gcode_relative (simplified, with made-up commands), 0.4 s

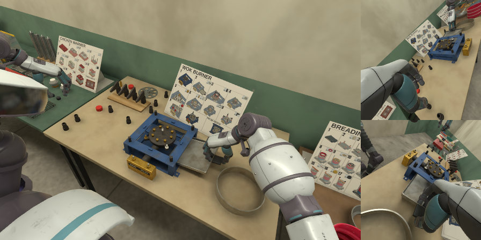R 653 -294 81, 6 -14 -99, 1 99 -14, 36, tips 21 31 153, 34 87 155, 9 88 155. L 499 435 241, 1 0 -100, -83 56 -1, 36, tips 21 -30 153, 33 -86 155, 9 -86 154. Base. Camera 102 -351 768, 67 30 -68, 46 -88 6

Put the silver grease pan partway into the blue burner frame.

T1 G91 G1 X-1.4 Y40.7 Z-7.3 A0.5 B-1.1 C0.5 S21.4
T2 G91 G1 X0.0 Y0.0 Z0.0 A0.0 B0.0 C0.0 S36.4
